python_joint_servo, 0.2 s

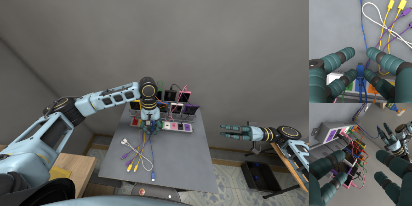R joints -1 54 1 80 132 -92 -134, 410 -309 150, 9 97 -21, -58 22 78, 41, tips 19 -29 131, 19 29 131, -19 29 131, -19 -29 131. L joints 67 30 -72 106 90 -100 -10, 367 51 161, -27 -9 -96, -9 99 -7, 15, tips 19 16 131, 19 -15 131, -19 -12 130, -19 12 130. Torso joints 744. Base. Camera 131 9 622, 66 8 -75, 13 -99 0
right.servo_j([-0.024, 0.936, 0.009, 1.397, 2.304, -1.599, -2.341])
right.gripper.move(0.041)
right.move_thumb(0.019, -0.029, 0.131)
right.move_index(0.019, 0.029, 0.131)
right.move_middle(-0.019, 0.029, 0.131)
right.move_ring(-0.019, -0.029, 0.131)
left.servo_j([1.175, 0.520, -1.258, 1.855, 1.565, -1.753, -0.183])
left.gripper.move(0.015)
left.move_thumb(0.019, 0.016, 0.131)
left.move_index(0.019, -0.015, 0.131)
left.move_middle(-0.019, -0.012, 0.130)
left.move_ring(-0.019, 0.012, 0.130)
torso.move(0.744)
base.move(0.000, 0.000, 0.000)

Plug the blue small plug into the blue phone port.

left.servo_j([1.284, 0.530, -1.268, 1.845, 1.380, -1.739, -0.266])
left.move_middle(-0.019, 0.005, 0.122)
left.move_ring(-0.019, -0.005, 0.123)
